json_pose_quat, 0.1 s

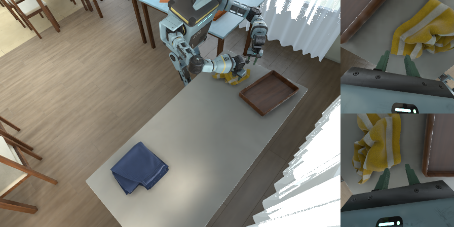R 522 -70 108, -5 20 -98, 100 -4 -6, 43. L 523 127 108, 0 -14 -99, -90 -43 7, 42. Base. Camera 1021 -1134 1404, -44 31 -84, 71 69 -11
{"right": {"position": [0.522, -0.070, 0.108], "rotation": [0.090, -0.718, -0.688, -0.053], "gripper": 0.043}, "left": {"position": [0.523, 0.127, 0.108], "rotation": [0.061, 0.846, -0.529, 0.035], "gripper": 0.042}, "base": [0.000, 0.000, 0.000]}

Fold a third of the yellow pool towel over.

{"right": {"position": [0.524, -0.056, 0.090], "rotation": [0.094, -0.721, -0.684, -0.054]}, "left": {"position": [0.523, 0.134, 0.090], "rotation": [0.067, 0.851, -0.519, 0.038]}}
